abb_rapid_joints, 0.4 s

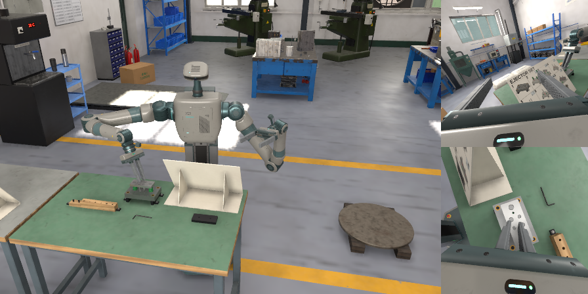R joints 69 77 -71 135 82 -68 7, 472 -302 968, 26 32 -91, 77 -63 0, 20. L joints 6 34 46 142 -80 77 -18, 442 317 1184, 71 -70 -7, -71 -70 -13, 128. Torso joints 716. Base. Camera 2177 190 2002, -90 -2 -44, -2 100 -1
T_ROB_R: MoveAbsJ [69.0,76.7,-71.3,134.9,82.5,-68.0,7.2], vmax, fine, tool0;
T_ROB_R: g_MoveTo 19.7;
T_ROB_L: MoveAbsJ [5.7,33.5,46.2,142.3,-80.3,77.4,-18.3], vmax, fine, tool0;
T_ROB_L: g_MoveTo 128.0;
Set_torso [716.2];
Set_base [0.0,0.0,0.0];

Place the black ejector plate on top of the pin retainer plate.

T_ROB_R: MoveAbsJ [71.1,71.3,-70.3,126.6,86.0,-70.0,1.4], vmax, fine, tool0;
T_ROB_R: g_MoveTo 27.8;
T_ROB_L: MoveAbsJ [5.7,33.6,46.1,142.3,-80.4,77.4,-18.3], vmax, fine, tool0;
Set_base [0.0,0.2,0.0];
